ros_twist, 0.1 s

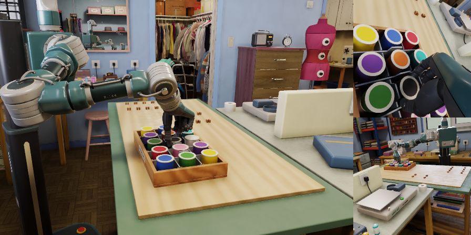R 211 -551 70, 0 0 -100, 93 38 0, 28, tips 15 17 124, 15 76 125, 7 45 63, -10 42 56, -22 42 51. Base. Camera -282 -1132 369, 63 72 -29, 76 -65 1

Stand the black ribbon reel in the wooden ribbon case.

twist: {linear: {x: 0.000, y: 0.000, z: 0.000}, angular: {x: 0.00, y: 0.00, z: 0.00}}
gripper: {position: 0.030}
thumb: {thumb_x: 0.000, thumb_y: 0.000, thumb_z: 0.000}
index: {index_x: 0.002, index_y: 0.017, index_z: 0.001}
middle: {middle_x: 0.000, middle_y: 0.000, middle_z: 0.000}
ring: {ring_x: 0.000, ring_y: 0.000, ring_z: 0.000}
little: {little_x: 0.000, little_y: 0.000, little_z: 0.000}
cmd_vel: {linear: {x: 0.000, y: 0.000}, angular: {z: 0.00}}
